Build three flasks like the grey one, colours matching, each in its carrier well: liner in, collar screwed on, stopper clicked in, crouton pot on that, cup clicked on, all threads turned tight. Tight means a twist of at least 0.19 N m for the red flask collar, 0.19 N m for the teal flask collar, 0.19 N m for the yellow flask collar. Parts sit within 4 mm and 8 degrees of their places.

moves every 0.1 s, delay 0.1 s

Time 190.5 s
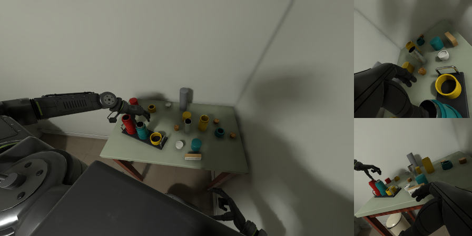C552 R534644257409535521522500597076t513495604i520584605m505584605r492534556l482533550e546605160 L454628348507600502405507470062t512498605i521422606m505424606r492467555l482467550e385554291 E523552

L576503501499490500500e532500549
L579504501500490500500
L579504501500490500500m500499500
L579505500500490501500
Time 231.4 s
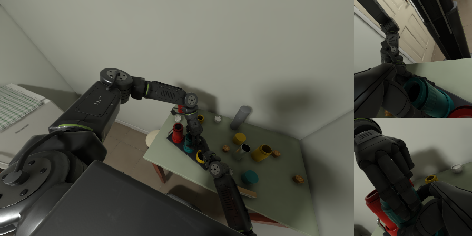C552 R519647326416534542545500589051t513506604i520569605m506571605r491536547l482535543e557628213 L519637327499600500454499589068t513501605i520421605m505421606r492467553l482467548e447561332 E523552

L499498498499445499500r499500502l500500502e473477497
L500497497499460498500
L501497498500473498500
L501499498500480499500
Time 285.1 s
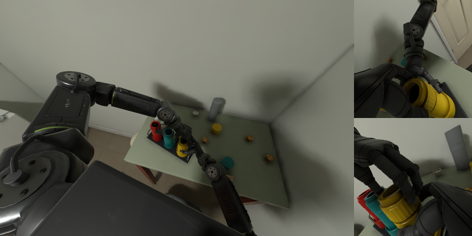C552 R509646320411534530532500595051t513506605i520570605m505570605r492534548l482535543e560628212 L508635320500600501412499547052t514492605i520427605m504428605r492464547l482465543e421560326 E523552

L502499499498569499500
L502499499499566499500
L502499499499558500500e549503511
L502499499499545500500t499487499i499508500m501507500e542495509
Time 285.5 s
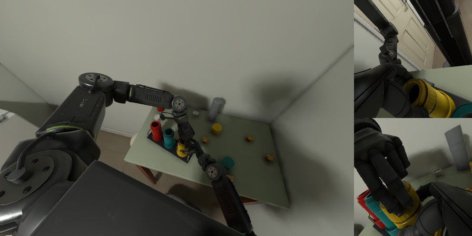C552 R509646320411534530532500595051t513506605i520570605m505570605r492534548l482535543e559628212 L508635320501600500455501589052t514492605i520427605m504428605r492464547l482465543e433563329 E523552

L501499499500528501500t500499500i500501500m500501500
L501500499500515500500t500501500i500499500m500499500
Lt500501500i500499500m500499500
Lt499502500i500498500m500498500
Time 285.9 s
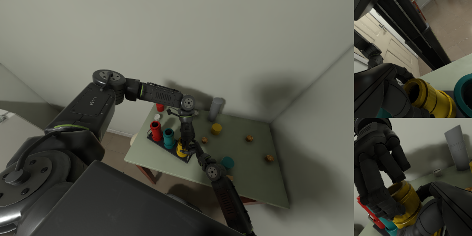C552 R509646319411534530532500595051t513506605i520570605m505570605r492534548l482535543e559627212 L509635320501600499491501600055t514493605i520426605m504426605r492464547l482465543e443562331 E523552

Lt499502500i499498500m500498500
R500499499 L500499499500495501500t499508500i499493500m501492500r500500501l500501502e498497500
L500499498500485501500t499507500i500494500m501494500r500502505l500502505
L499499498501470500500t499505500i500497500m501497500r500501504l500501504
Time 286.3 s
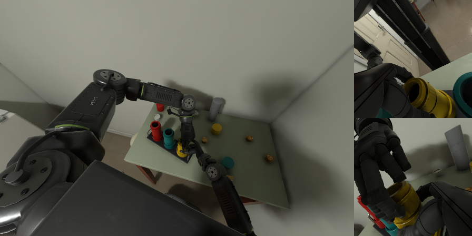C552 R509646319411534530532500595051t513506605i520570605m505570605r492534548l482535543e559627212 L509635320501600499492501600065t513498605i519420605m504421605r492464547l482466544e444562332 E523552

L499500498501454500500t499501500i500502500m501501500r500501506e462495493
L499499498501442500500l500500501
L499499499500435500500r500501504l500500501e455487489
L499499499500434500500m500501500r500500502l500500501
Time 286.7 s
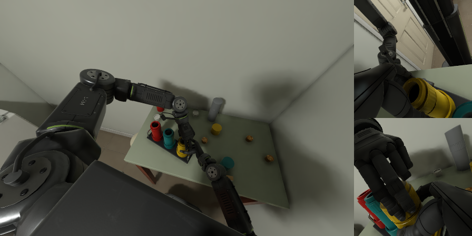C552 R509646319411534530532500595051t513506605i520570605m505570605r492534548l482535543e560627212 L508635320500600501448500586068t513501605i520420605m505420605r492466554l482467547e435561330 E523552

Rt503529495r500501499 L500499499500437499500l501500503
L500498497500441499500e476482492
L501497495499445498500e474504488
L502497494499446498500e471525484
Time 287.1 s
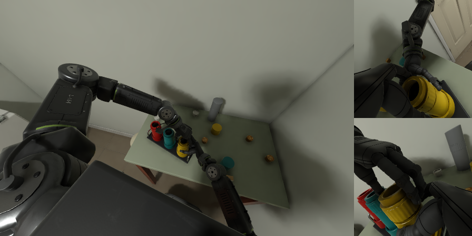C552 R509646319411534530532500595051t514506605i520570605m505570605r492535547l482535543e560627212 L508636320498600502407498536068t512501605i520421605m505421605r492466555l482467550e425555327 E523552

L502498495499444498500
L502498499500438498500
L502497502501437498500t500497500i500503500m500503500
L503497503502442498500t500495500l500500499
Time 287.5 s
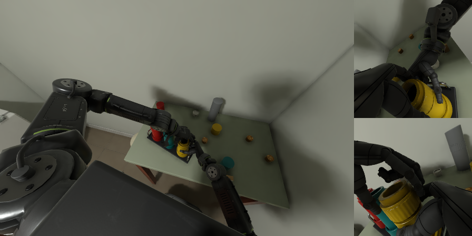C552 R509646319411534530532500595051t514506605i520570605m505570605r492535547l482535543e560627212 L508636318498600499402498479068t512501605i520421605m505421605r492466555l482467550e417564323 E523552

L503497502502453498500t500500499i500501500m500501500l500501500
L502498501502470498500t500498500i500502500m500502500
L501498500501484499500t500501500i501500500m499500500
Lm499500500
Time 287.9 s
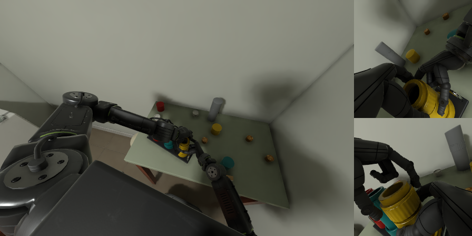C552 R509646320411534530532500595051t514506605i520570605m505570605r492535547l482535543e560627212 L509635319500600500422500437062t513498604i519424605m505424605r492466555l482468550e417574320 E523552

Lm500499500
hold
Rt501529495r500501500
L500500499t500496500i500505500m500505500
L499500499
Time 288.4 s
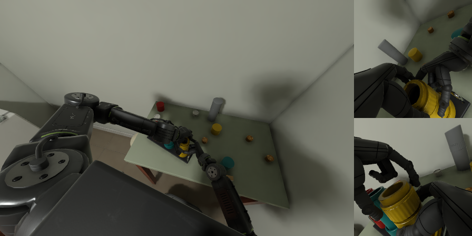C552 R509646319411534530532500595051t514506605i520570605m505570605r492536547l482535543e560627212 L509635319501600500424500435063t513498605i520423605m505423605r492466555l482468550e418575320 E523552

Lt500496500i499505500m500505500
L499500498t500499500i500505500m500505500
Lt500498500i500501500m500501500
Lt500488500i499505500m500505499r500500499l500499499
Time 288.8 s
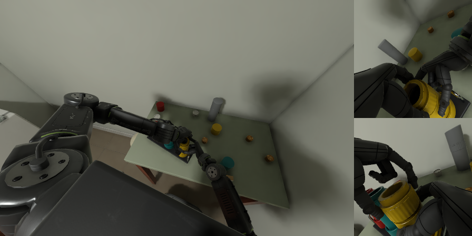C552 R509646319411534530532500595051t513506605i520570605m505570605r492536547l482535543e560627212 L508635319501600500424500435055t513496605i520428605m505428605r492466555l482468550e418575320 E523552

L500499498500505500500t501479498i499509499m500509498r500500497l501500498
L500499499500515500500t501476497i499512499m500511498
L500500499500529501500t501476497i499513499m500513498l501500498e493481502
L500500499500545501500r500500498l500500498
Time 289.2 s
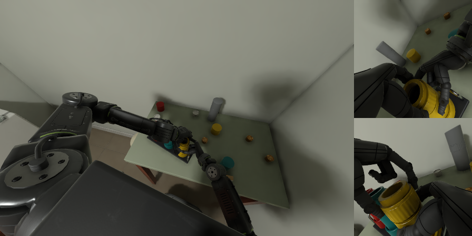C552 R509646319411534530532500595051t513506605i520570605m505570605r492536547l482535543e560627212 L508635319500600500419500441052t513493605i520428605m505428605r492466553l483467548e417574320 E523552

L500500499500556501500i499513499r500500498l500500498
L500500499500560500500r500500498l500500498e511456515
L500500500499559499500
L500500502500557499500r499500498l500500498
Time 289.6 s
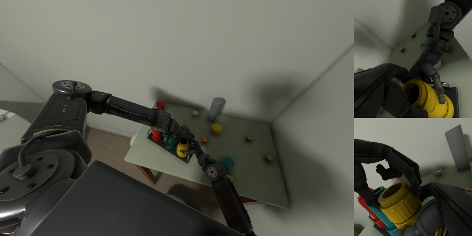C552 R509646319411534530532500595051t513506605i520569605m505570605r492536547l482535543e560628212 L508635319498600500400498493052t512493605i520429605m504428605r492466551l483467546e416565322 E523552

L501499503500556499500
L501499502500559499500
L502499500499563499500r500499498l500499499
L502499499498567499500
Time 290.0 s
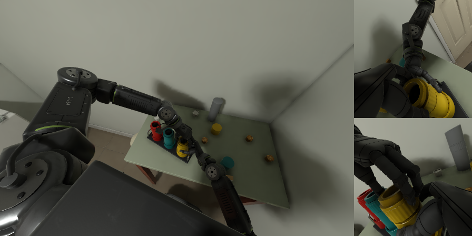C552 R508646320411534530532500595051t514506605i520570605m505570605r492536547l482535543e559628212 L508635320499600501413498550052t514493605i521428605m505428605r491466549l482467544e423557327 E523552

L502499499498569499500e548513513
L502499499499565500500
L502499498499557500500e547502510
L501499498500543501500t499489499i499507500m500507499e538498507
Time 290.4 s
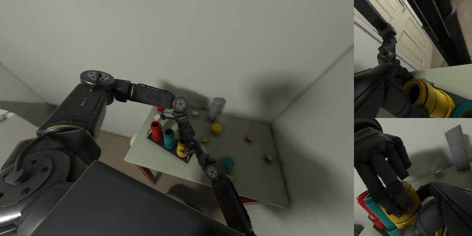C552 R509646320411534530532500595051t514506605i520570605m505570605r492536547l482535543e559628212 L508635320501600500464500593052t514493605i521428605m505428605r492465548l482466544e435562330 E523552

L501499499500527501500t500499500i501500500m500501500
L500500499t500501500i500499500m500499500
Lt500502500i500499500m500499500
Lt499502500i500499500m500498500
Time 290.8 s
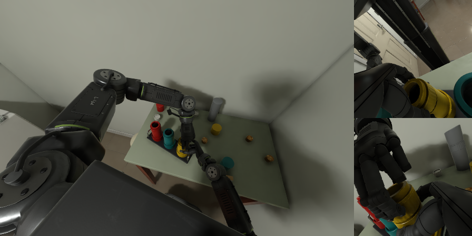C552 R509646319411534530532500595051t514506605i520570605m505570605r492536547l482535543e559627212 L509636320500600500493500600056t515494605i521426605m505426605r492465548l482466544e444562332 E523552

Lt499503500i500498500m500498500
L500499499500494500500t499505500i500495500m500495500r500500502l500500501
L500499499500484500500i499495500r500501503e489498499
L500499499500468500500t499503500i499497500l500501504
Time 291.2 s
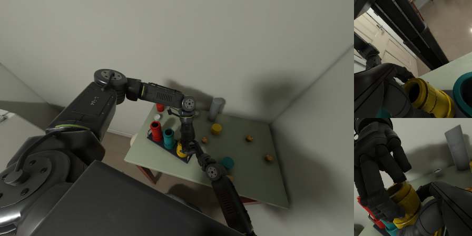C552 R509646319411534530532500595051t514506605i520570605m505570605r492536547l482535543e560627212 L509636320500600500492500600064t514498605i521422605m505422605r492465549l482466544e444562332 E523552

L499500499500453500500i499500500r500501505l500500503
L499500498500441500500m501500500r500500504l500500502e456492491
L499499498500434500500r500500503l500500501
L499498498500434499500l500500501
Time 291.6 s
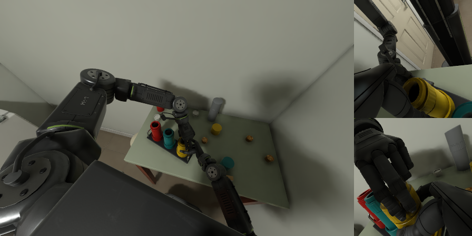C552 R509646319411534530532500595051t514506605i520570605m505570605r492536547l482535543e560627212 L508636320499600501448499585067t513500605i520421605m505421605r492467554l482467547e435560330 E523552

Rt500529495 L500498498500437499500r500500501
L500498498500442498500r500500501l501500502e475486491
L501498496499445498500e473505488
L502498495499446498500e470531482
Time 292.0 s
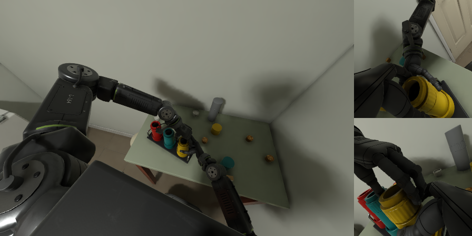C552 R509646319411534530532500595051t513506605i520570605m505570605r492536547l482535543e560628212 L508636320498600501406498535067t513500605i520421605m506421605r492466555l482467549e425555327 E523552

L502498496499443498500
L502498499501437499500
L502497502502436498500i500501500
L502497503502442498500t500495500i500504500m500503500
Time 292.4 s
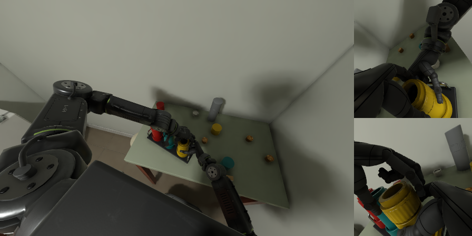C552 R509646319411534530532500595051t513506605i520570605m505570605r492536547l482535543e560627212 L508636318498600498402497478067t513500605i520421605m506421605r492466555l482467550e417565322 E523552

L502496502502455497500t499500500i500502500m500502500
L502497501502471498500t500497500i500503500m500502500
Lt500500499i500500501
Rt502529495 Lt500499500
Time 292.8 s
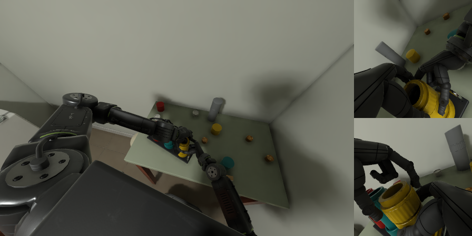C552 R509646320411534530532500595051t513506605i520570605m505570605r492536547l482535543e560627212 L509635319500600499421500439063t513499605i520424605m506423605r492466555l482467550e417575320 E523552

L500500499i500499500
hold
hold
L499500498500501501500t500496500i500503500m500505500
Lt500497500i500505500
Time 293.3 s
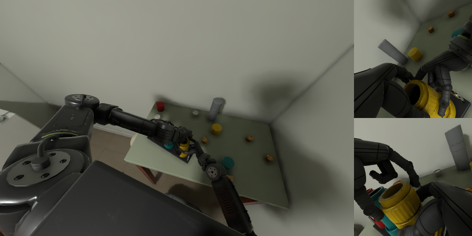C552 R509646319411534530532500595051t513506605i520570605m505570605r492536547l482535543e560627212 L509635319501600500424501434062t513498605i520423605m506423605r492466555l482467550e418576320 E523552

L499500498t500497500m500505500
Lt500502500i500505500m500505500
Lt500501500i501500500m499500500
L500499498500502500500t500492500i500504500m500504500
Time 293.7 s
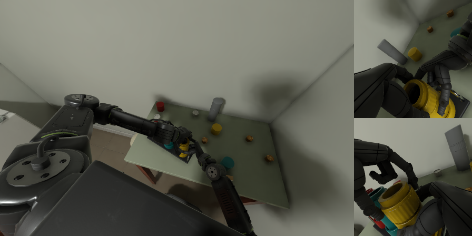C552 R509646319411534530532500595051t513506605i520570605m505570605r492536547l482535543e560627212 L508635319500600500424500435056t513497605i520428605m506428605r492466555l482467550e418576320 E523552

L500499498500511500500t500482499i499508500m500508499r500500498l500500498e495491501
L500499499500524500500t501476497i499512499m500512498
L499500499500540500500r500500497
L499500499499554501500t501478497i499513499m500514497l501500498
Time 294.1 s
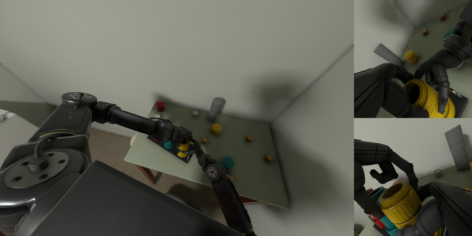C552 R509646319411534530532500595051t513506605i520569605m505570605r492536547l482535543e560627212 L508635319500600500416500446053t513493605i520428605m505428605r492467554l482467548e417574320 E523552

L499500499499560500500t500478497r500500498e506456514
L500500500499561499500i499514499r500500498l500500498
L500500502500560499500r500500498l500500498
L501499503500559499500
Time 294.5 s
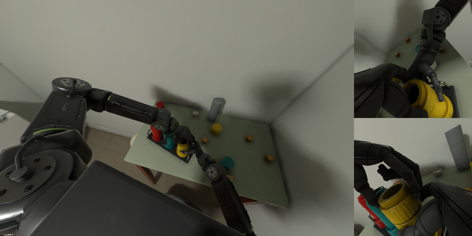C552 R509646319411534530532500595051t513505605i520569605m505570605r492536547l482535543e560627212 L508636319499600499400499504052t512493605i520428605m505428605r492467551l482467546e417563323 E523552

L501499503500560499500t503478497i499513499r500500498l500499498
Rt503530495 L501499501499564499500
L501499499498567499500
L502499498498570499500t498479497i499514499r500499499l500499499e547513513
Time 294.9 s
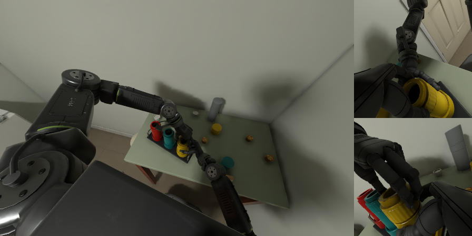C552 R508646320411534530532500595051t514506605i520570605m505570605r492536547l482535543e559628212 L508636320499600501416498555052t515493605i520428605m506428605r492467549l482466544e425559327 E523552

L502499498498566499500
L502499498499558500500e547503510
L501499498499544500500t499488499i499508500m500508499e540497508
L501499498500528501500t501499500i500501500m500501500
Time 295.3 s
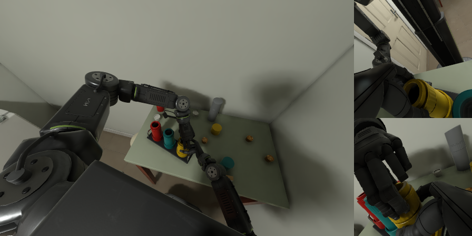C552 R509646320411534530532500595051t514506605i520570605m505570605r492536547l482535543e559628212 L508636320501600500470500595052t514493605i520428605m505428605r492466548l482465543e438563330 E523552

Rt500529495 L500499499500515501500t501500500i500499500m500499500r500501500e519491504
Lt501501500i500498500m500498500
Lt500501500i500498500m500498500
Lt500502500i500498500m500498500
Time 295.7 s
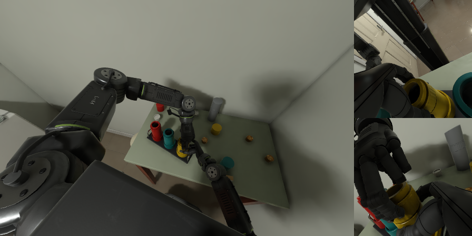C552 R509646319411534530532500595051t514506605i520570605m505570605r492536547l482535543e559627212 L508636319500600500494500600057t515495605i520426605m505426605r492467548l482465543e444561332 E523552

L500500499501495500500t499506500i500494500m500494500r500500502l500502502
L500500499500485500500t498505500m500495500r500499504l500501502
L500500498500470500500i500498500m500497500r500500504l500501505
L499499498500454500500e464496494
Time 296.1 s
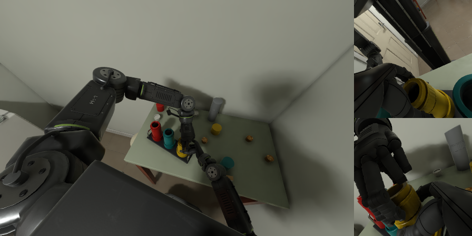C552 R509646319411534530532500595051t513506605i520570605m505570605r492536547l482535543e559627212 L508636320500600500487500599067t514500605i520420605m505420605r492466551l482466545e444560332 E523552

L499499498500442500500r500500502
L499499499500435500500r499499503l501501502
L499499499500434499500e459483489
L500499499500438499500r500500502l500500501
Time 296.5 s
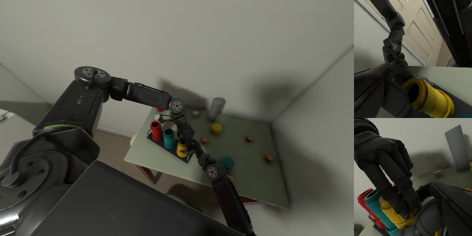C552 R509646319411534530532500595051t513506605i520570605m505570605r492536547l482535543e560627212 L508636320499600501435499576067t513500605i520421605m505420605r492466554l482467549e433558330 E523552

L500498498500442499500l500500501e479479493
L501498495499446499500e475503489
L502497494499447498500e470523485
L502498495500446498500e470542481
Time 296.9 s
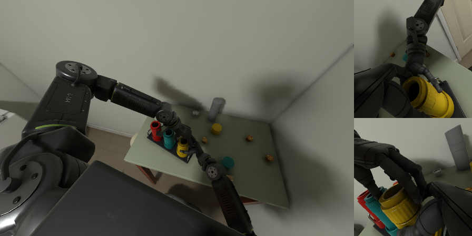C552 R509646319411534530532500595051t513506605i520570605m505570605r492536547l482535543e559628212 L508636320498600500403498525067t513501605i520421605m505420605r492466555l482467550e424553327 E523552

L501498499501441498500e477546481
L502498502502437498500t499498500i500503500m500503500
L502497503502441498500t500494500l500500499
L503496502502450498500t500498500i500502500l501500500
